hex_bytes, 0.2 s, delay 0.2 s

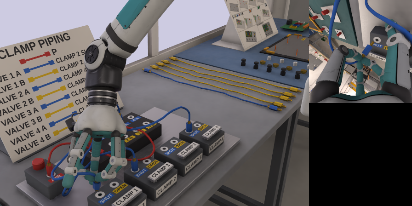R -119 446 550, -5 79 -62, 100 0 -8, 1, tips 0 -8 133, 89 -28 145, 5 8 132, -6 6 133, -90 -29 145. Base. Camera 558, 0 45 89, 100 1 0

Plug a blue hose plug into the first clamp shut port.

84280E828800800800FFF800800800800800800800800800800800800800800800800800800
